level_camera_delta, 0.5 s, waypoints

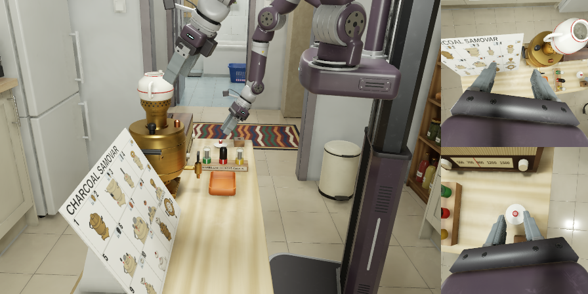R 34 531 1469, -53 84 -11, -22 -1 98, 38. L -100 174 870, -48 86 16, 30 -1 95, 74. Base. Camera 608, 1 38 92, 100 -2 0

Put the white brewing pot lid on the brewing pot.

R500500500 L505508489499500500500 B500500500
